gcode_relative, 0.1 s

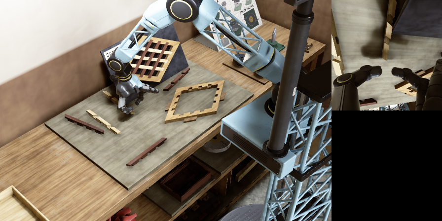R 649 293 76, -5 -19 -98, 15 -97 18, 22, tips 0 -24 158, 30 125 157, 0 22 160, -30 125 157. Camera -730 1254 1450, 59 -49 -64, -64 -77 0

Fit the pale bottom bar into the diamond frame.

G91 G1 X9.6 Y0.6 Z0.1 A0.1 B-1.0 C-1.0 S22.3
